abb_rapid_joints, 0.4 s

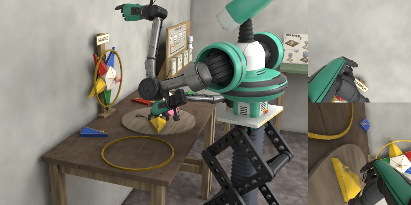R joints 32 4 -68 97 -22 -85 16, 446 68 54, 40 -50 -77, 78 62 1, 52, tips 15 1 125, 15 92 126, 6 43 74, -10 40 64, -22 40 58. L joints 64 18 -12 120 12 -88 100, 555 158 610, 77 -63 -13, -64 -76 -10, 72, tips 15 12 123, 15 -106 124, 6 -44 74, -10 -40 66, -21 -39 60. Torso joints 297. Base. Camera -601 1357 720, 61 -73 -33, -77 -64 0
T_ROB_R: MoveAbsJ [32.4,4.2,-68.2,97.1,-21.7,-85.5,16.3], vmax, fine, tool0;
T_ROB_R: g_MoveTo 51.5;
T_ROB_R: Set_thumb [14.9,1.4,124.5];
T_ROB_R: Set_index [14.7,92.3,125.5];
T_ROB_R: Set_middle [6.4,43.5,74.0];
T_ROB_R: Set_ring [-10.2,40.4,64.2];
T_ROB_R: Set_little [-21.9,39.9,58.0];
T_ROB_L: MoveAbsJ [64.0,17.7,-12.0,119.9,12.0,-88.1,99.6], vmax, fine, tool0;
T_ROB_L: g_MoveTo 71.8;
T_ROB_L: Set_thumb [15.1,12.2,123.0];
T_ROB_L: Set_index [15.3,-105.6,123.7];
T_ROB_L: Set_middle [6.0,-43.6,74.2];
T_ROB_L: Set_ring [-10.0,-40.1,66.4];
T_ROB_L: Set_little [-21.0,-38.6,59.7];
Set_torso [296.7];
Set_base [0.0,0.0,0.0];

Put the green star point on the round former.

T_ROB_R: MoveAbsJ [33.9,13.6,-61.7,108.0,-15.8,-89.0,12.1], vmax, fine, tool0;
T_ROB_R: g_MoveTo 52.2;
T_ROB_R: Set_thumb [14.4,1.3,124.5];
T_ROB_R: Set_index [14.7,92.1,125.5];
T_ROB_R: Set_middle [6.4,43.4,74.5];
T_ROB_R: Set_ring [-10.2,40.3,65.5];
T_ROB_R: Set_little [-20.9,39.9,58.9];
T_ROB_L: MoveAbsJ [64.1,17.7,-12.1,119.8,12.0,-88.2,99.6], vmax, fine, tool0;
T_ROB_L: g_MoveTo 71.6;
T_ROB_L: Set_thumb [15.0,12.0,123.1];
T_ROB_L: Set_index [15.6,-105.6,124.2];
T_ROB_L: Set_ring [-10.1,-40.3,66.3];
T_ROB_L: Set_little [-20.7,-38.5,59.7];
Set_base [0.0,0.1,0.0];
